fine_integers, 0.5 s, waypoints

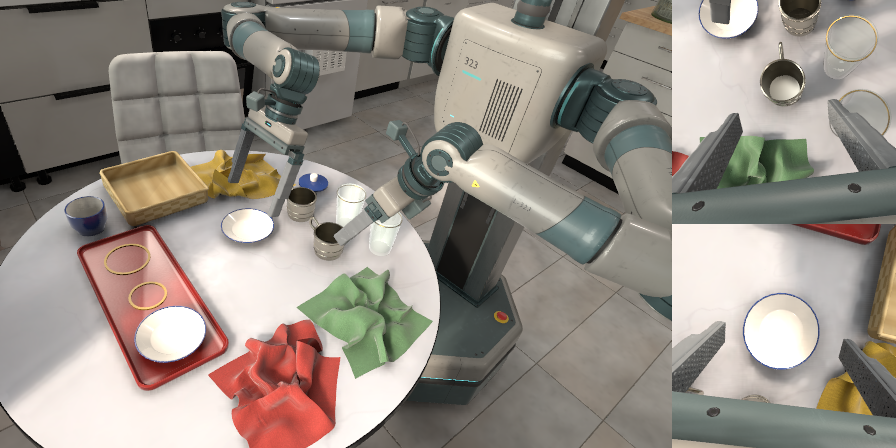R 609 -198 827, 38 0 -93, 0 -100 0, 128. L 526 24 854, 4 -50 -86, -100 -9 0, 97. Camera 1058 428 1409, -58 -50 -64, -72 69 11
60934,-19787,82737,30829,-6,6006,12800,52630,2429,85412,20155,-18434,5462,9650

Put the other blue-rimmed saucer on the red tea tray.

62713,-19880,75631,30818,1,5966,12800,52643,2419,85406,20156,-18434,5463,9650
